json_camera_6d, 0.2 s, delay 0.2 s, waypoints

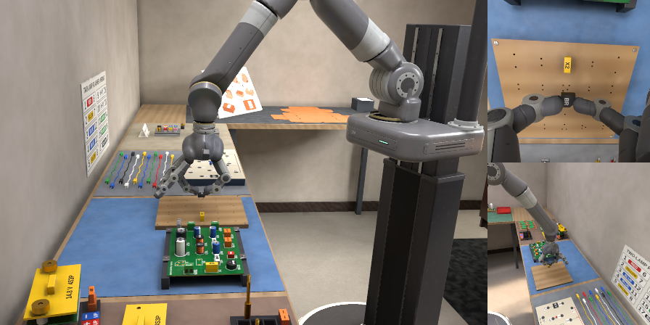R -120 85 1286, -7 96 28, -99 -3 -13, 12, tips 0 -20 158, 30 116 165, 0 16 160, -30 113 166. Base. Camera 518, 3 -96 -29
{"arm": {"position": [-0.120, 0.085, 1.286], "rotation": [0.111, 0.286, -0.952, -0.992, -0.034, -0.126], "gripper": 0.012, "thumb": [0.000, -0.020, 0.158], "index": [0.030, 0.116, 0.165], "middle": [0.000, 0.016, 0.160], "ring": [-0.030, 0.113, 0.166]}, "base": [0.000, 0.000, 0.000]}

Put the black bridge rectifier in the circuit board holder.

{"arm": {"position": [-0.123, 0.079, 1.204], "rotation": [0.102, 0.289, -0.952, -0.993, -0.036, -0.117], "gripper": 0.000, "thumb": [0.000, -0.017, 0.157], "index": [0.030, 0.117, 0.164], "middle": [0.000, 0.013, 0.159], "ring": [-0.030, 0.111, 0.168]}, "base": [0.000, 0.000, 0.000]}
